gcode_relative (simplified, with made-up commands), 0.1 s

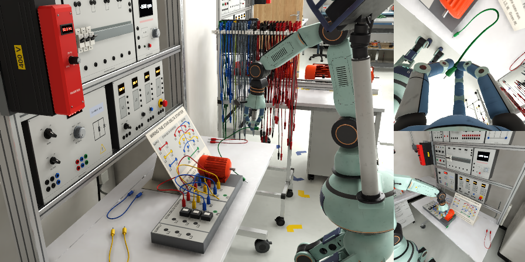R 362 -98 271, 11 -2 -99, 22 -98 5, 5, tips 0 -21 145, 4 0 146, -6 2 147. Base. Camera 9 1510 881, 33 -87 -36, -94 -34 -3

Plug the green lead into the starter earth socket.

G91 G1 X-3.5 Y1.8 Z34.5 A-0.6 B-2.7 C0.9 S15.8
